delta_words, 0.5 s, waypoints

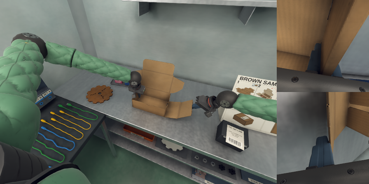R 339 577 471, -44 79 42, -81 -56 19, 0. L -2 625 623, 11 97 23, -92 2 39, 9. Base. Camera 651, 0 69 73, 100 0 0

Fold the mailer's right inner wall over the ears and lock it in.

R left 60 up 40 away 30 tipaway 0 open 41 L tipaway 0 close 9 B500500500
